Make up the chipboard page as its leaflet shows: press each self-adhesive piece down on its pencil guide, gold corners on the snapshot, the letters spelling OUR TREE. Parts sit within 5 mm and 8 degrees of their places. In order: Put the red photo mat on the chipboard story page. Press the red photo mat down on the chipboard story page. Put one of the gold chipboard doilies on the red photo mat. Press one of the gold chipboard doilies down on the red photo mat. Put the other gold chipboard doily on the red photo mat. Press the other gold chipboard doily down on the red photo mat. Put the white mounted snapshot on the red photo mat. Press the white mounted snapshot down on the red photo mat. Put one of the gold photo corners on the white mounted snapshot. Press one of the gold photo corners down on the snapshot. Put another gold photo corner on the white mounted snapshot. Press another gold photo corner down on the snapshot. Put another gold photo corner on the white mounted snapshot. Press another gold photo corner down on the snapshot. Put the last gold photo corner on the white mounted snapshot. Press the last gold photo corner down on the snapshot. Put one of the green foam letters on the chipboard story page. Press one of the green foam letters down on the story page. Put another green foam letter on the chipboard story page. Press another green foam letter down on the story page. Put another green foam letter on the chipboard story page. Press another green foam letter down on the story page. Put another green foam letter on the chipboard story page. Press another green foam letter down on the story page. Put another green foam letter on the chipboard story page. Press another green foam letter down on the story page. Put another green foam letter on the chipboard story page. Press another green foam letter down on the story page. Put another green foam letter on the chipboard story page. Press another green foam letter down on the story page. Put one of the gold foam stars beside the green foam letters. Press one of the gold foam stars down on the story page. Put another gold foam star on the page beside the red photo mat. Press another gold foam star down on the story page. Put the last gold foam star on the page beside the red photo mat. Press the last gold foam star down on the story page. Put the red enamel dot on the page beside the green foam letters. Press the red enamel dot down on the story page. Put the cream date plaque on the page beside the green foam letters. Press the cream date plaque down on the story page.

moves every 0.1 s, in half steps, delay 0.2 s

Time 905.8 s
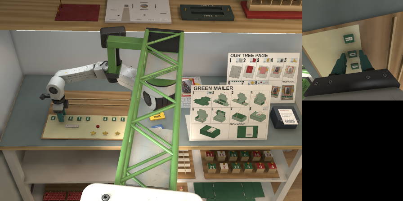C544 R392854577500600500499500600040e468764571

R500498500500500500479
hold
hold
hold
hold
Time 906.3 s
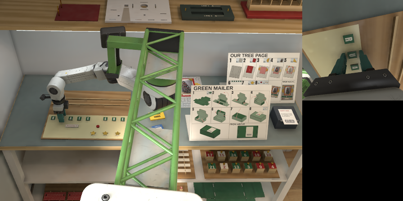C544 R392854577500600500500500600032e468764571

hold
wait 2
R500482500
R506464500
R543462508
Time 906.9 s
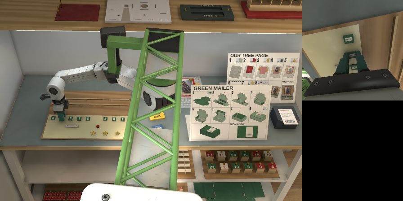C544 R392854577500600500499500600025e468763571

R584472515
R616486519
R630494520499498498500
R639500518
